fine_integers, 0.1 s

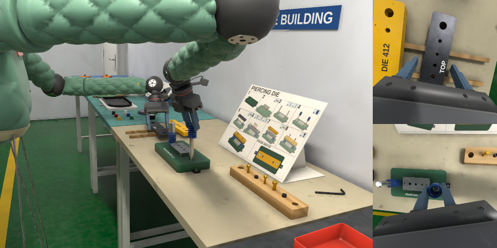R 678 -109 1017, 36 8 -93, 21 -98 0, 31. L 733 320 890, -5 -39 -92, -99 10 1, 81. Base. Camera 141 -1060 1315, 46 85 -26, 88 -46 4
67780,-10914,101727,-30265,-3284,-5859,3094,73294,32039,89050,18851,-20863,3825,8057,0,0,0

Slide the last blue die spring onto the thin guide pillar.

67779,-10980,101011,-30265,-3284,-5859,28,73289,32035,89049,18861,-20873,3807,8057,5,-1,0
